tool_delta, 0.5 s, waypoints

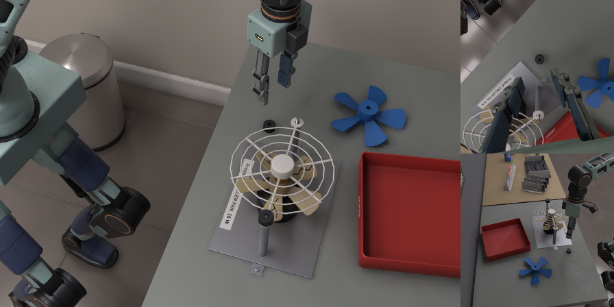R 84 872 773, 0 100 0, 71 0 70, 50. Base. Camera 1018, 0 82 58, 100 0 0

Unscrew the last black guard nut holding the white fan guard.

R441430464500500625500 B500500500
